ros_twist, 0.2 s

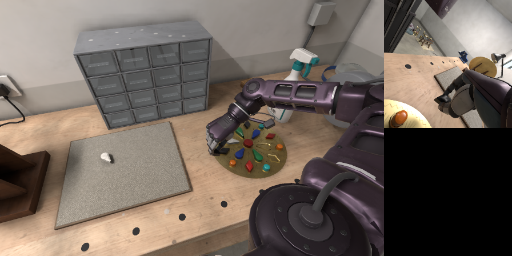R 315 -343 951, 10 20 -98, 12 97 21, 8, tips 13 24 104, 14 52 106, 6 38 52, -9 35 47, -18 35 43. Base. Head -43 46. Camera 108 -59 1406, 51 -47 -72, -68 -73 0

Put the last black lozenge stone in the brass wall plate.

twist: {linear: {x: -0.195, y: -0.222, z: -0.013}, angular: {x: -0.12, y: 0.15, z: -0.38}}
gripper: {position: 0.000}
thumb: {thumb_x: 0.000, thumb_y: 0.000, thumb_z: 0.000}
index: {index_x: 0.000, index_y: 0.000, index_z: 0.000}
middle: {middle_x: 0.000, middle_y: 0.000, middle_z: 0.000}
ring: {ring_x: 0.000, ring_y: 0.000, ring_z: 0.000}
little: {little_x: 0.000, little_y: 0.000, little_z: 0.000}
cmd_vel: {linear: {x: 0.000, y: 0.000}, angular: {z: 0.00}}
head: {pan: 0.00, tilt: 0.00}
